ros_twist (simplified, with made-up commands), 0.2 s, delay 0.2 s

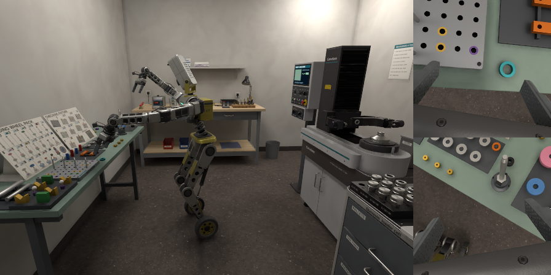R 428 -406 356, 46 21 -86, 42 -91 0, 110. L 698 303 65, 45 -21 -87, -42 -91 0, 110. Base. Camera 528 1735 501, -32 -91 -27, -94 34 0

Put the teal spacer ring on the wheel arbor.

right_twist: {linear: {x: 0.000, y: 0.000, z: 0.000}, angular: {x: 0.00, y: 0.00, z: 0.00}}
right_gripper: {position: 0.110}
left_twist: {linear: {x: 0.005, y: -0.043, z: -0.021}, angular: {x: -0.05, y: -0.24, z: 0.32}}
left_gripper: {position: 0.083}
cmd_vel: {linear: {x: 0.000, y: 0.000}, angular: {z: 0.00}}
